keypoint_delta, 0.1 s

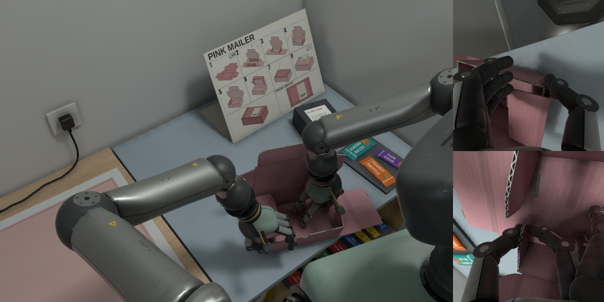R 279 1023 730, 22 96 15, -88 26 -40, 0, tips 0 -12 145, 23 84 141, 0 3 144, -23 79 144. L 127 981 580, 47 88 -1, -86 46 -23, 43, tips 0 31 145, 23 -29 147, 0 -30 147, -23 -29 146. Base. Camera 1059, 0 74 67, 100 0 0

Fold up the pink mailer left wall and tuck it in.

R499511496508497502509498501t500526486i500494503m500468477r500499501 L496501502495504500504499504t500503500i500497500m500499500r500495500 B500500500
